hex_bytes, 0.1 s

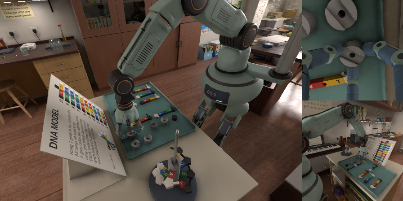R -116 490 428, -1 100 0, -96 0 28, 31, tips 0 -24 146, 21 12 146, -19 11 146. Base. Camera 520, -3 60 80, 100 5 0

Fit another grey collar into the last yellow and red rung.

7CE80C7AB7FF800847E2F8008008008008008007F280580C800800800
